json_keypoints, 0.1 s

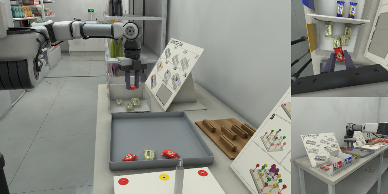R 650 131 958, -1 -1 -100, 100 2 -1, 27. Base. Camera 274 -707 1247, 44 83 -35, 89 -46 2
{"arm": {"points": [650.9, 131.2, 1078.1, 626.2, 129.9, 958.3, 673.4, 131.1, 957.9]}, "base": [0.0, 0.0, 0.000]}

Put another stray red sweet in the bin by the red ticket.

{"arm": {"points": [665.0, 184.2, 1082.1, 642.0, 185.7, 962.3, 686.1, 183.7, 961.9]}}
